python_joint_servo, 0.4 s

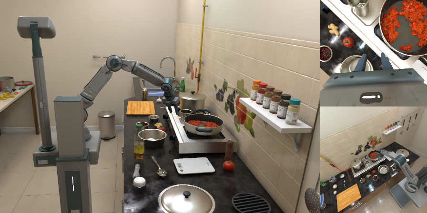R joints 70 34 -21 87 37 48 115, 172 -624 242, 28 -29 -91, -69 -72 2, 40. Torso joints 582. Base. Camera -1566 -272 861, 94 -14 -31, -14 -99 3
arm.servo_j([1.229, 0.592, -0.374, 1.510, 0.652, 0.842, 1.998])
arm.gripper.move(0.040)
torso.move(0.582)
base.move(0.000, 0.000, 0.000)

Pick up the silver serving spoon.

arm.servo_j([1.298, 0.624, -0.437, 1.562, 0.410, 1.004, 1.712])
